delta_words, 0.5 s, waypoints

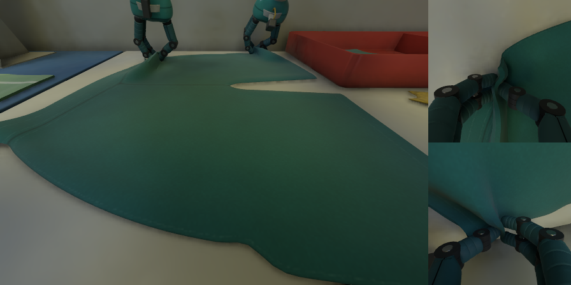R 131 104 624, -15 87 48, -98 -18 1, 0, tips 0 -7 142, 12 9 145, -12 8 145. L -150 106 516, -11 96 26, 99 13 -4, 0, tips 0 6 141, 12 -10 144, -12 -10 144. Base. Head 0 38. Camera 923, 0 61 79, 100 0 0

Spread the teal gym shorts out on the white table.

R up 28 near 12 tipaway 1 tipright 2t500524484i500478488m500480489 L right 1 up 18 near 6 tipaway 3 tipright 2t500479487i500521490m500521490 B500500500
